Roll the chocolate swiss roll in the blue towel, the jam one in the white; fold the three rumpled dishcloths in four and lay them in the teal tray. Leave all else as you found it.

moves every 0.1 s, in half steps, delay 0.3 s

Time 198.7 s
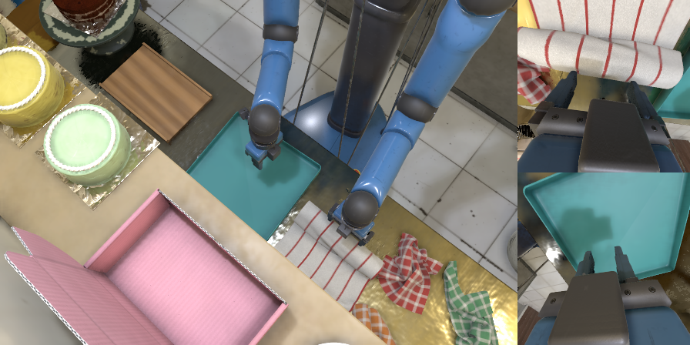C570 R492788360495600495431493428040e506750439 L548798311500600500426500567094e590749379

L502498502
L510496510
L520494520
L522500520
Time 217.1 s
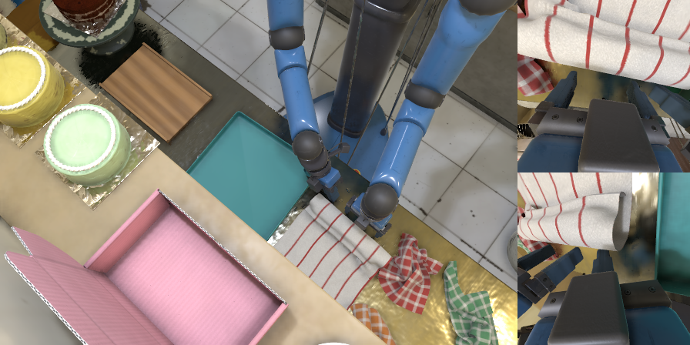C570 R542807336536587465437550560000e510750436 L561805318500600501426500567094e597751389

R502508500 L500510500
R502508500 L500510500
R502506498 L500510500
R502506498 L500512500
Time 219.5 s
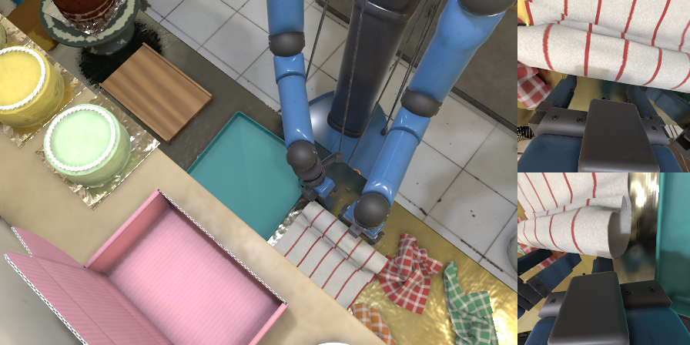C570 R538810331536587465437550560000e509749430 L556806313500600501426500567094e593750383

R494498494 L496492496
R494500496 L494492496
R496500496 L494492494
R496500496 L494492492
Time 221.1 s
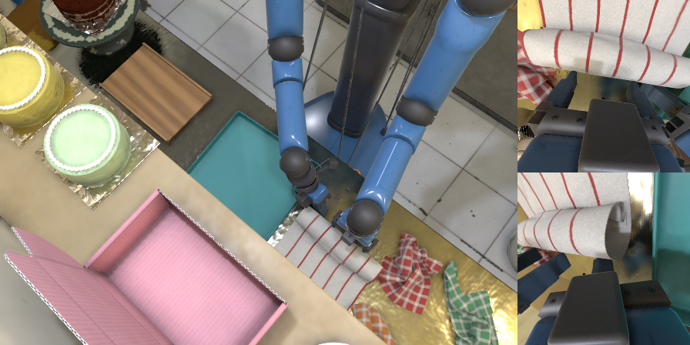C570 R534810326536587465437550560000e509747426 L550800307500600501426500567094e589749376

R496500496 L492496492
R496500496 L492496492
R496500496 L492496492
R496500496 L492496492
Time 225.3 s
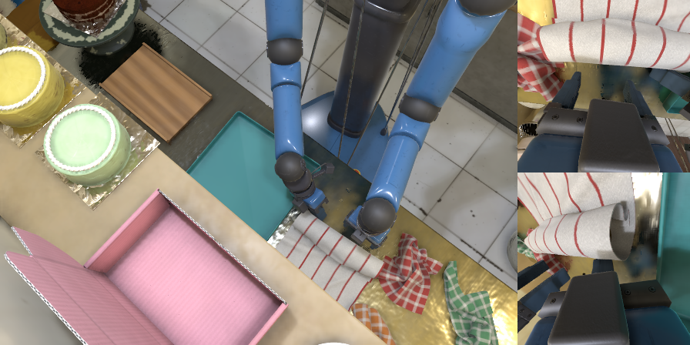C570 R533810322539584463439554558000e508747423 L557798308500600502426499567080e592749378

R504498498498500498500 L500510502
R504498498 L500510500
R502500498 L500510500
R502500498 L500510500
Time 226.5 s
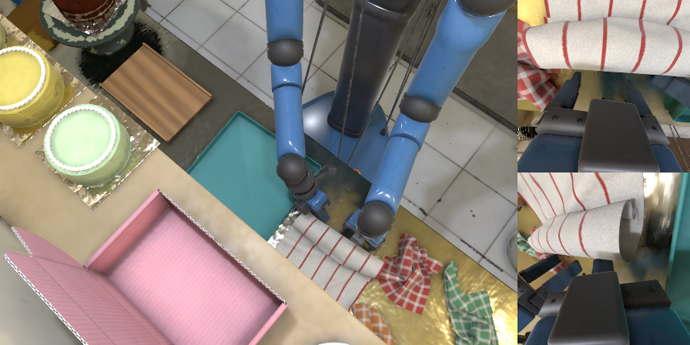C570 R534810321541583461440556557000e508746422 L557805308500600502426499567080e592750379

R502500498 L500512500
L500510500
R502498498498500498500 L500510500
L500510500
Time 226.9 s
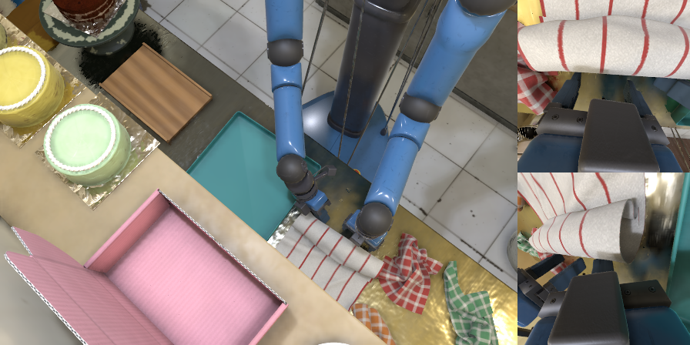C570 R535810320541582461441557557000e508746422 L557807308500600502426499567080e592750379

L498508498
L494504494
L492502492
L492500492
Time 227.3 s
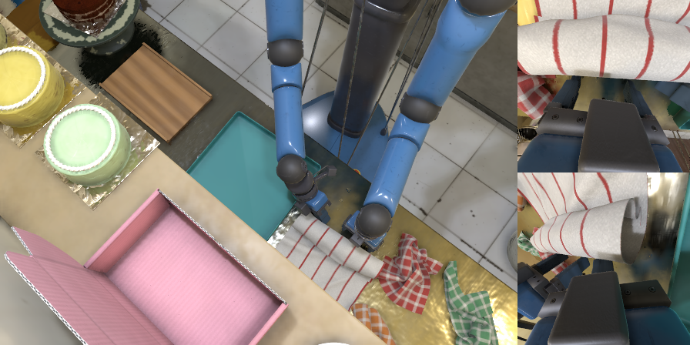C570 R535810320542582460441558557000e508746422 L557810308500600502426499567080e592750379

L494498494
R500500500 L494494494
L494490494
L494490494
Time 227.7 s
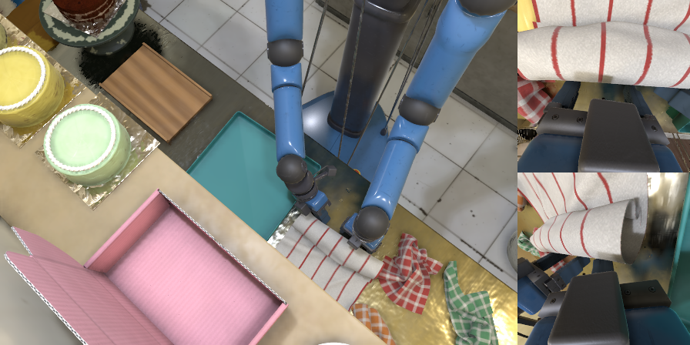C570 R535810320542582460441558557000e508746422 L556811306500600502426499567080e591749377

L494492494
L494492494
L494490494
L494490496
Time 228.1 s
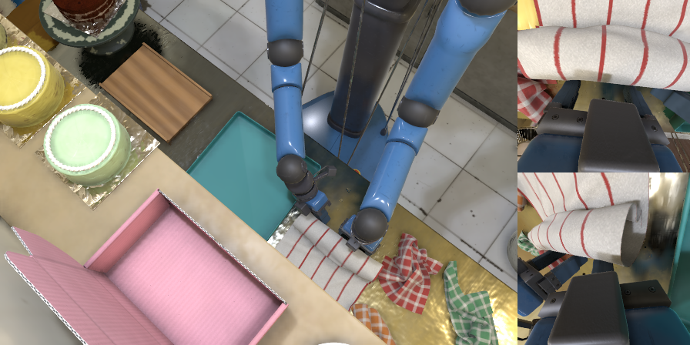C570 R535810320542582460441558557000e508746422 L555809305500600502426499567080e590749376

R500500498 L496492496
R498500498 L496492494
L494492494
R498498498 L494492494
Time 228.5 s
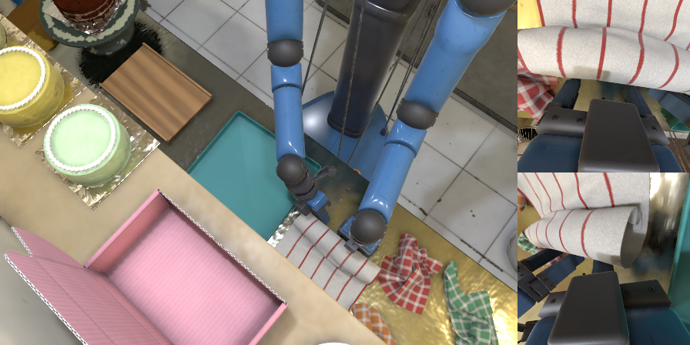C570 R535810320542582460441558557000e508746422 L553807304500600502426499567080e589748374

L494492494
R498500498 L494490494
R496500496 L494492494
R496500496 L496492494
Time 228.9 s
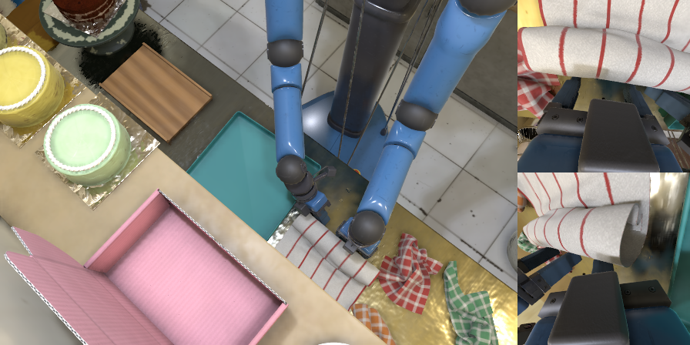C570 R535810320542582460441558557000e508746421 L552806303500600502426499567080e588748373

R496500496 L496492494
R494500496 L494490494
R494498494 L494492494
R496500494 L494492494
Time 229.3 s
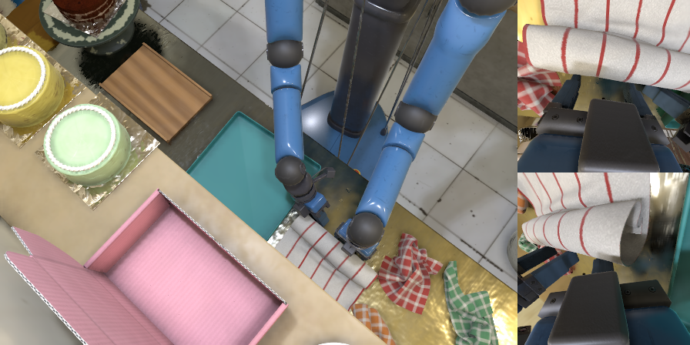C570 R534810319542582460441558557000e508746420 L551804301500600502426499567080e587748371

R496500496 L494494494
R496500496 L494494494
R496498496 L494492494
R494498496 L494492494
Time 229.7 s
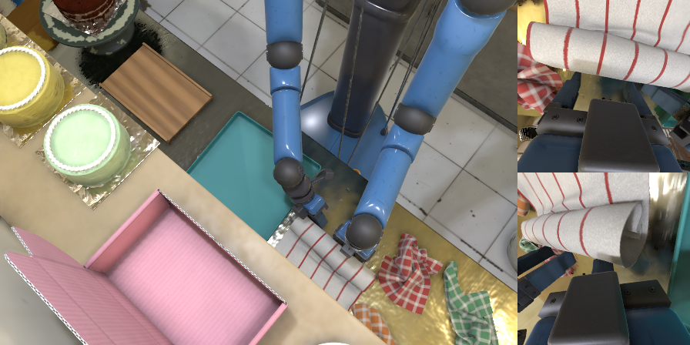C570 R533810318542582460441558557000e508745419 L550802300500600502426499567080e586747370

R494500496 L492494492
R496500494 L492496492
R496498494 L494494492
R496498496 L494494494
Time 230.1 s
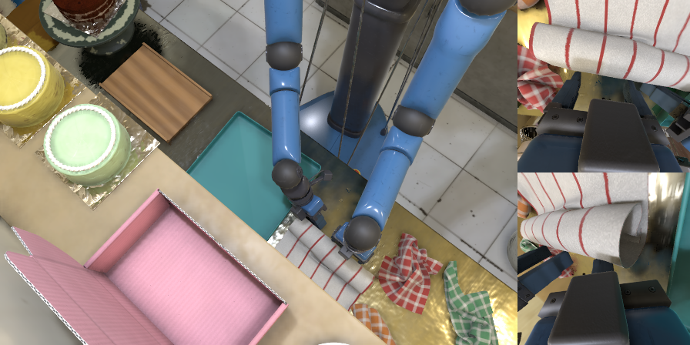C570 R532810317542582460441558557000e507745418 L548801298500600502426499567080e585746368

R496500496 L492494494
R496500496 L492494494
R496500496 L494496492
R496500496 L494496492
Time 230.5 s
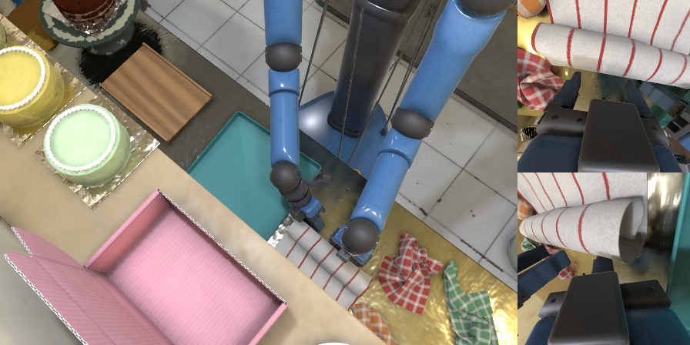C570 R531810315542582460441558557000e507744417 L547800297500600502426499567080e584746366

R496500496 L492494492
R496498496 L492494492
R496498496 L494496494
R496500496 L494498494
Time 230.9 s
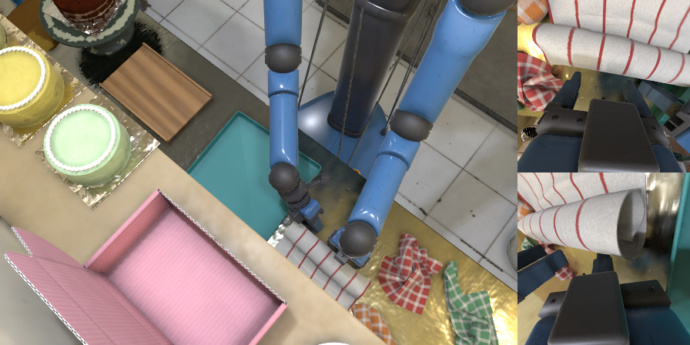C570 R530810315542582461441557557000e507744416 L545799295500600502426499567080e583745364

R496500496 L492496492
R496500496 L492496492
R496500496 L492496492
R496498496 L492498492
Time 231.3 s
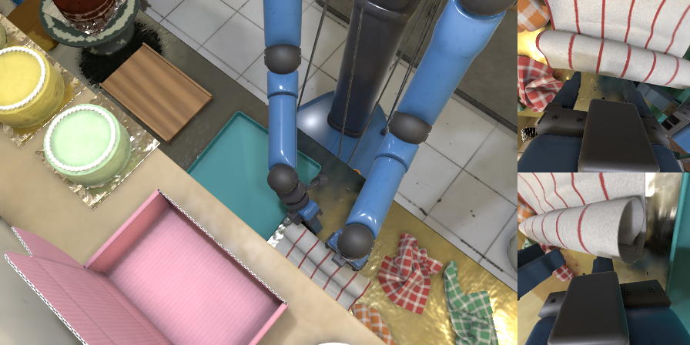C570 R529810314542582460441558557000e507743415 L544798293500600502426499567080e582744363

L494498494
hold
R500500500 L500498500
hold
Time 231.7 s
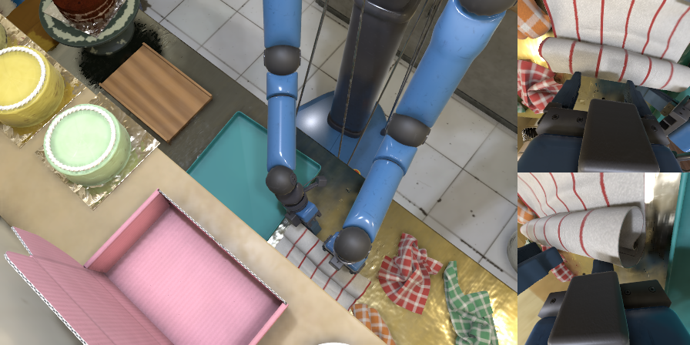C570 R528810313542582460441558557000e506743414 L542797292500600502426499567080e580743360

hold
L500498500
L500490500
L500484500
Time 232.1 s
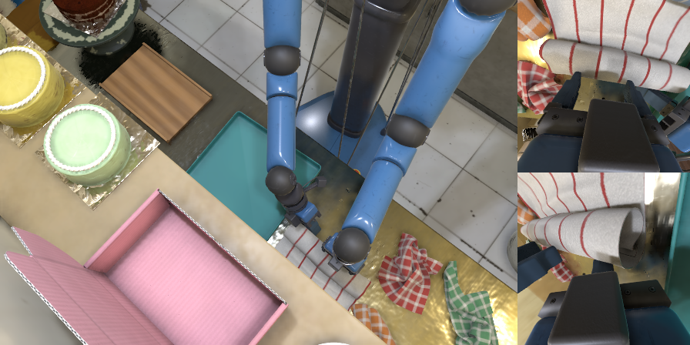C570 R528810312542582460441558557000e506743413 L541797291500600502426499567080e580743360

L502486502496500502500
L506492504494500504500
L512498510494500504500
L516500518494500506500
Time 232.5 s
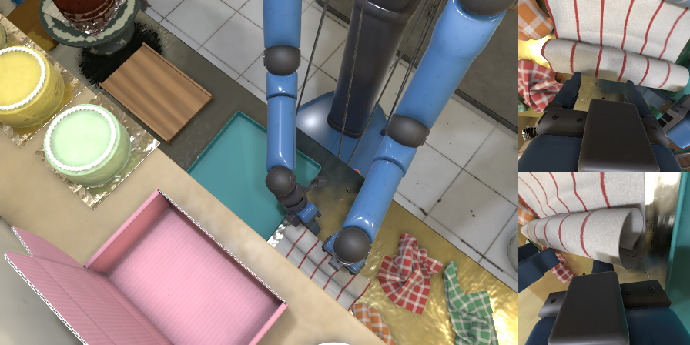C570 R528810312542582460441558557000e506743413 L541795291500600502426499567080e580743360

L518500522494500506500
L520500522494500504500
L518500520496500504500
L516500516
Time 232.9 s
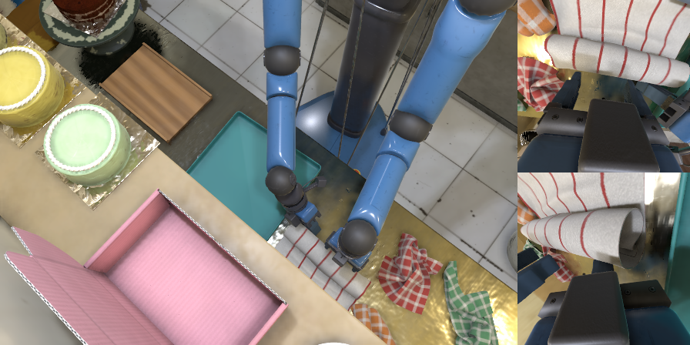C570 R528810312542582460441558557000e506743413 L544795293496600497426499567080e583745365

L508500508
L502500502500500500500
hold
hold
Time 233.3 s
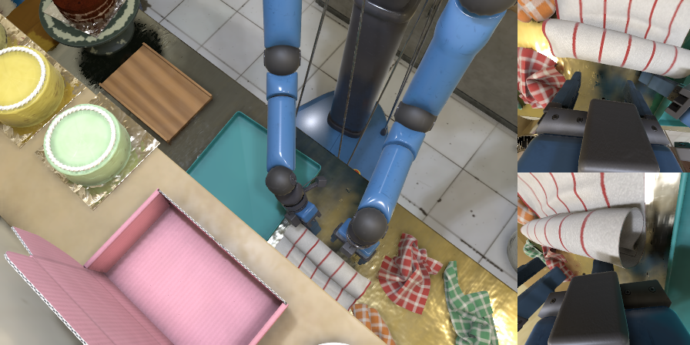C570 R528810312542582460441558557000e506743413 L548795298493600494426499567080e588748372

L500496500498508500500
L502494498496518500500
L502492496496526500500
L500490494496532498500
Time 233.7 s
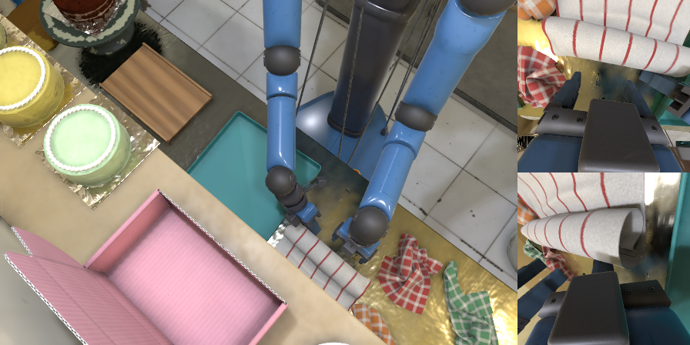C570 R528810312542582460441558557000e506743413 L548795298493600494426499567080e588748372

L498490494494534498500
L498492494494534498500
L500492494496534498500
L500492494494534498500
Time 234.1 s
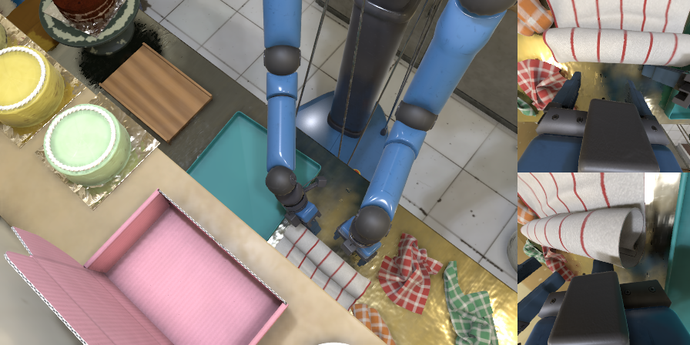C570 R528810312542582460441558557000e506743413 L548793297493599492440502580080e588748372

L498494494494534498500
L496494496494534498500
L496494494494534498500
L496496494496534498500
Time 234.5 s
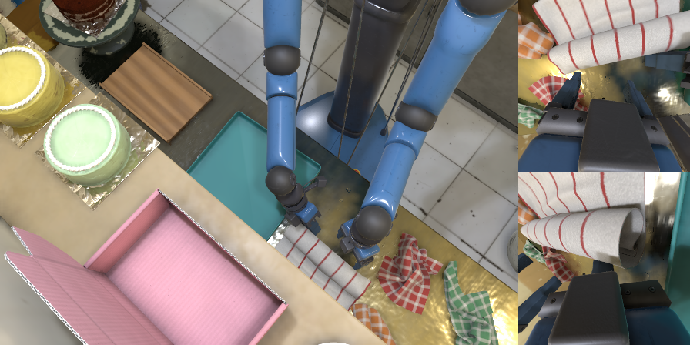C570 R528810312542582460441558557000e506743413 L548791295492599490463506593080e588748372

L496498494494534498500
L494500494494534498500
L494500496494534498500
L494500494492534498500
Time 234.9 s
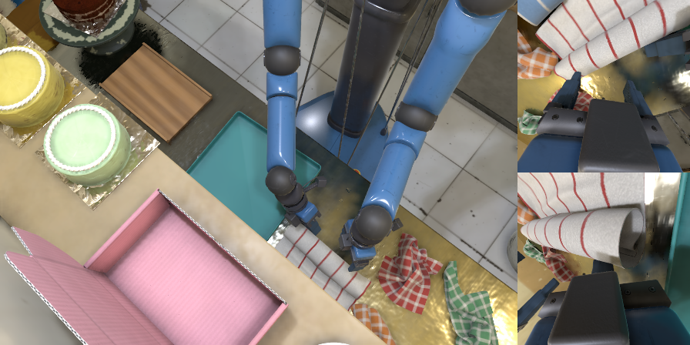C570 R528810312542582460441558557000e506743413 L547790294490599488488510599080e588748371

L494502494492532498500
L492502494492532498500
L492502494492534498500
L492504494492534496500
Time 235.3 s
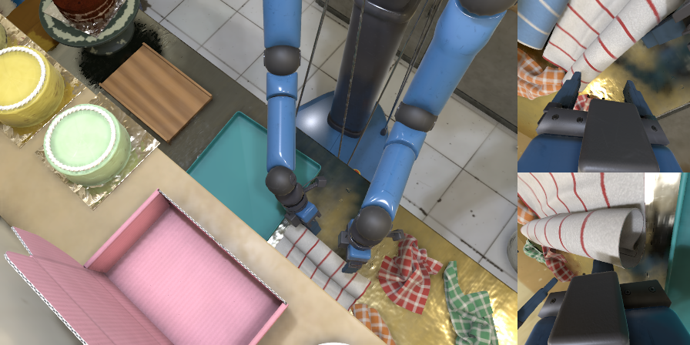C570 R528810312542582460441558557000e506743413 L546790293488598486515516598080e588748371

L490504494492534496500
L490504494492532498500
L490506494492530498500
L492506494494528498500
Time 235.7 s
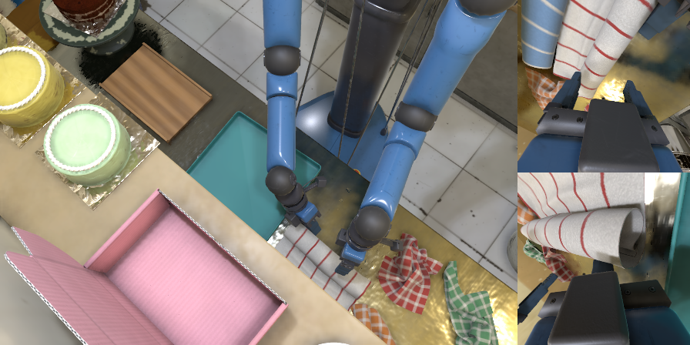C570 R528810312542582460441558557000e506743413 L544791291487598483539521590080e588748371

L492504496494522498500
L494502496496514500500
L498502500498506500500
L500500500
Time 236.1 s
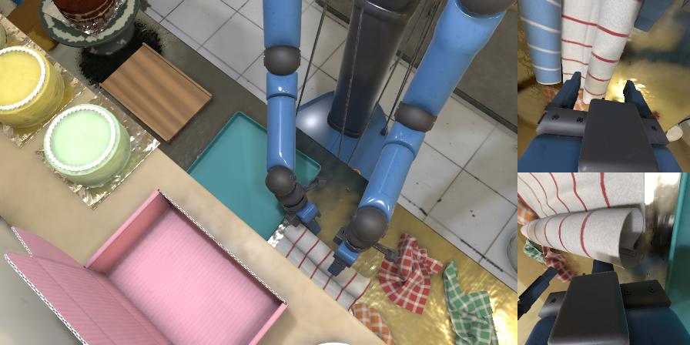C570 R528810312542582460441558557000e506743413 L542793290484597482560524577080e587747371

hold
L500498500500500500500
L500500500
L500504498
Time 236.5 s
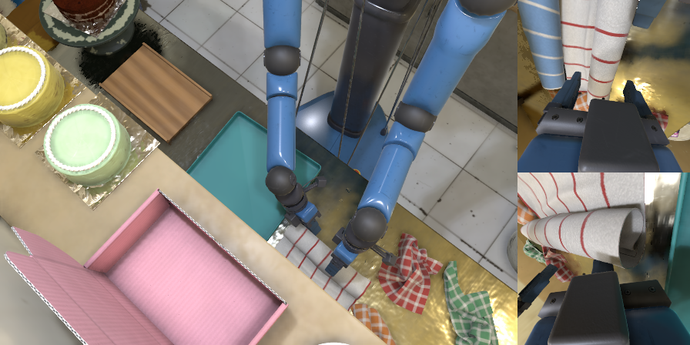C570 R528810312542582460441558557000e506743413 L541793290483597481565526572080e587748371

L498508498
R500500502 L498510498
L498510498
L498510498
R500498502 L496510498
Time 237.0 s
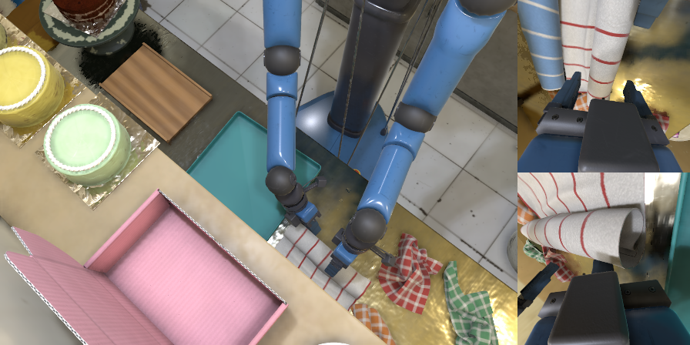C570 R528810312542582460441558557000e506743413 L541794289483597481565526572080e587747371

L496510498
R500500502 L498510498
L498510498
R500500502 L498510498
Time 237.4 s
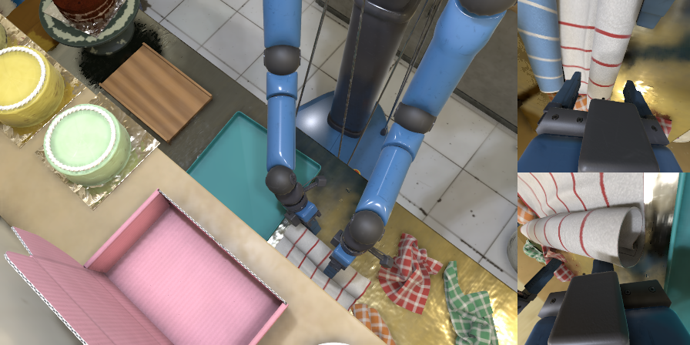C570 R528810313542582460441558557000e506743414 L540797289483597481565526572080e587747371

L498510498
L498510498
R502500502 L498510498
L498510498
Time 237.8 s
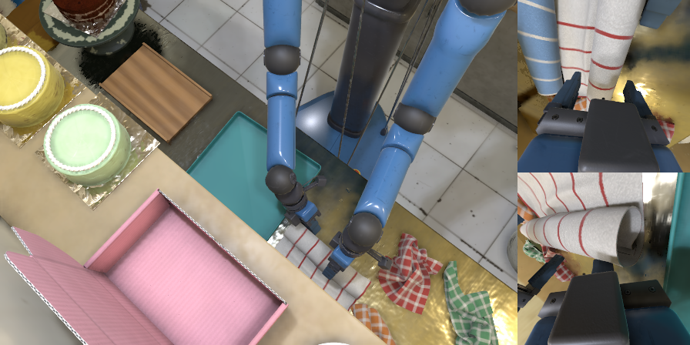C570 R528810313542582460441558557000e506743414 L540799288483597481565526572080e587747370

R502498502 L498510500
L498510500
R502500502 L498510498
L498510498
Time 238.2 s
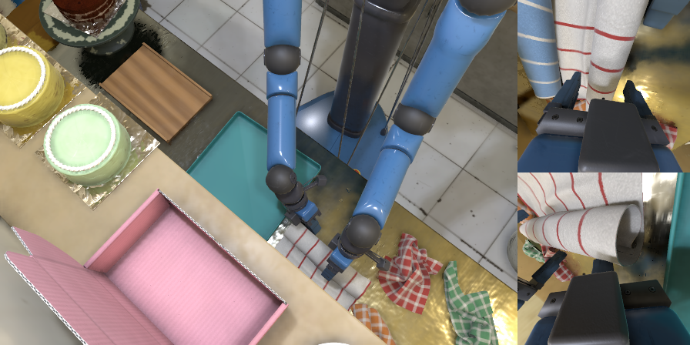C570 R528810313542582460441558557000e506743414 L539802288483597481565525572080e586747370

R502500502 L498510498
R502500504 L498508498
L498508498
R502498502 L498510498
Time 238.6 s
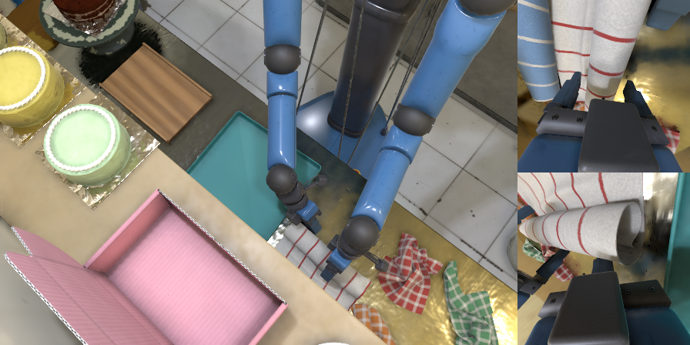C570 R528810314542582460441558557000e506743415 L539804287483597481565525572080e586747369

L498510498
L498510498
L500508498
hold
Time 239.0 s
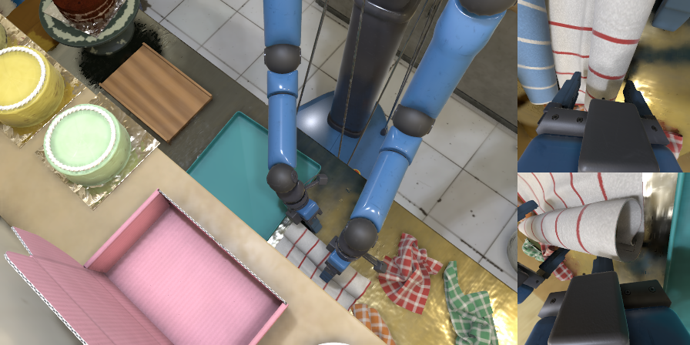C570 R529810314542582460441558557000e506744415 L538806287483597481565526572080e586747369

hold
L500498502500500500497
hold
R500500500
L500500500500500500497
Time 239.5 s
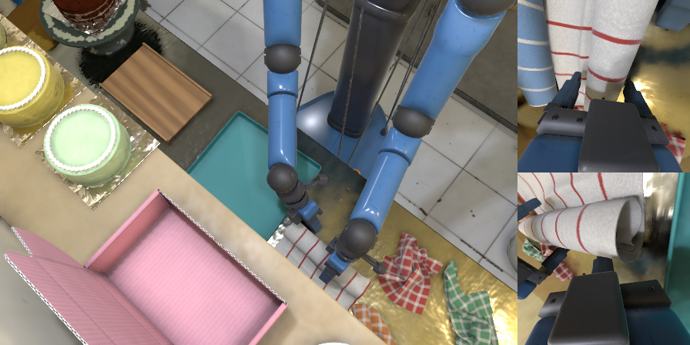C570 R529810314542582460441558557000e506744415 L538808286483597481565526572080e585746368

hold
L500500500500500500497
hold
L500498500500500500497
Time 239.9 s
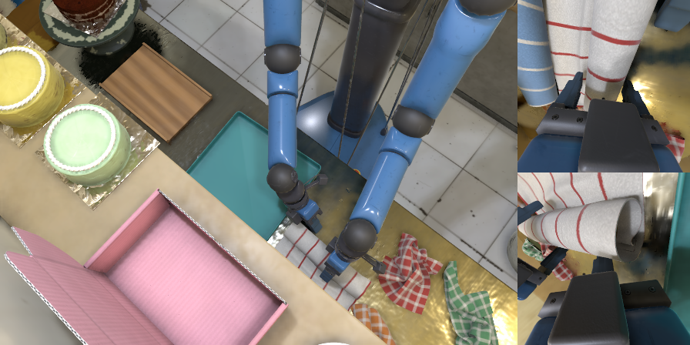C570 R529810314542582460441558557000e506744415 L538808287483597481565525572074e585746368

hold
L500500500500500500497
hold
L500500500500500500497
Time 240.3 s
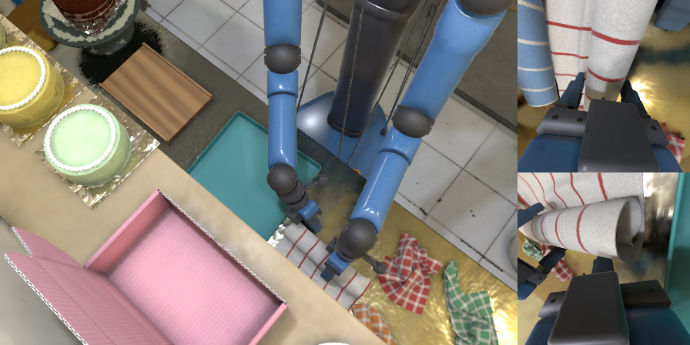C570 R529810314542582460441558557000e506744415 L538807287483597481565525572068e585746368

hold
L500498500500500500497
hold
hold
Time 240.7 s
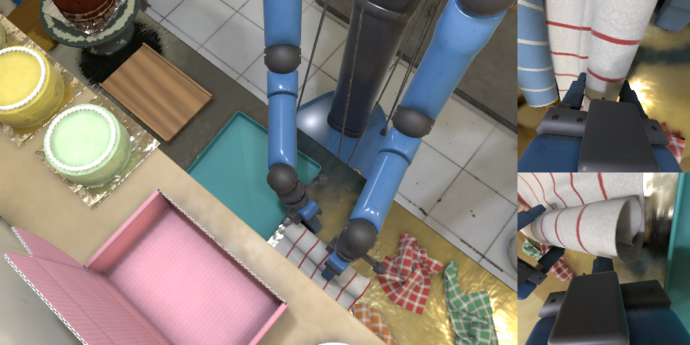C570 R529810314542582460441558557000e506744415 L538808287483597481565525572062e585746368

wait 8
R502500502 L502498504502500498500
R504500506 L504498506504500496500
R508498508 L508498508508500492500
R510498510 L510500512510500490497
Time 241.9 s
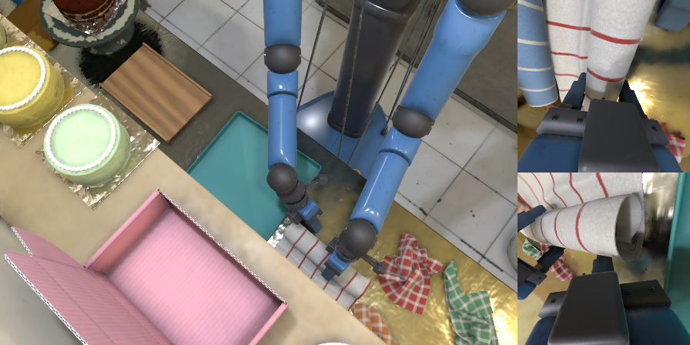C570 R529810314542582460441558557000e506744415 L538808287484597481565525572060e585746368

R510500512 L510500512510500490496
R510500512 L510498510512500490509
R510500510 L510500510512500490509
R510500510 L510500512510500490500
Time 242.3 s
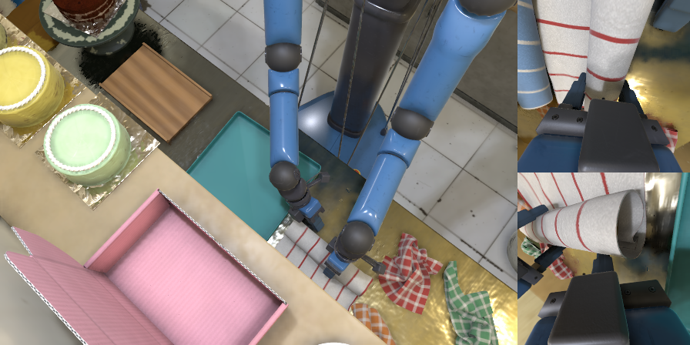C570 R531810316542582460441558557000e507744417 L540808288489599487566517573059e584746367

R510500512 L510498512510500490500
R510498512 L510500512512500490500
R510500512 L510500510512500490500
R508500510 L510498510510500490500
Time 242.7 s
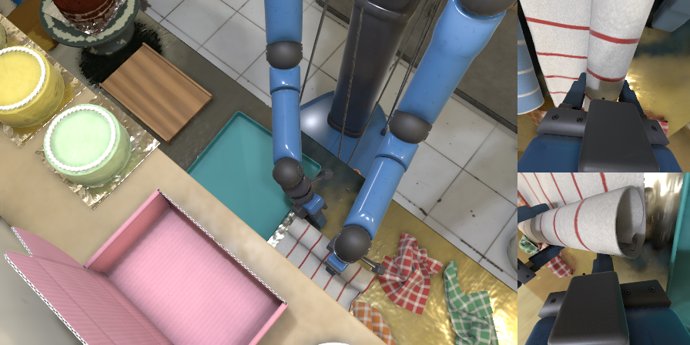C570 R533810318542582460441558557000e508745419 L542808291497600495567506574059e583745364

R508498510 L510500510510500490500
R510498510 L510500512510500490500
R512500512 L510498512510500490500
R510500510 L510498512512500490500
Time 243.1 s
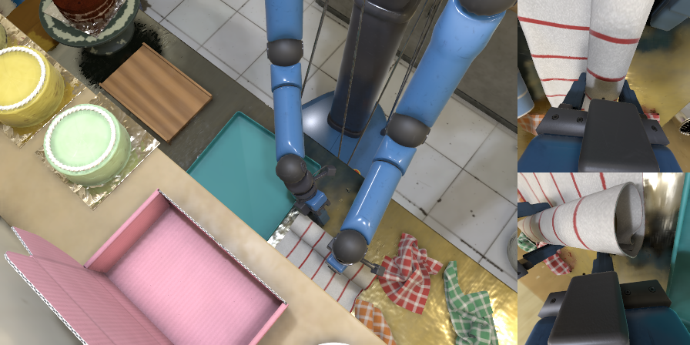C570 R535810320542582460441558557000e508746422 L544808293505600503567494574059e581743361

R508500510 L510500510510500490500
R508500508 L508498508508500492500
R506500506 L506498506508500494500
R504498506 L504500504504502496500
